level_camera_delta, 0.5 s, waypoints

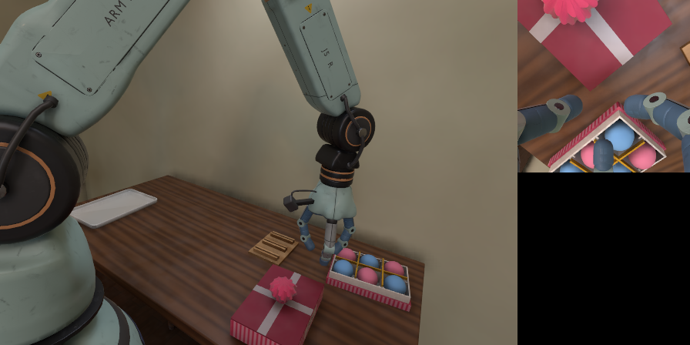R 155 322 478, 1 100 1, 16 -1 99, 40, tips 0 -28 146, 24 14 146, -25 14 146. Base. Camera 435, 2 33 94, 100 -7 0

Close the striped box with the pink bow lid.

R418511439500500501501t500500500i499500500m500500500 B500500500
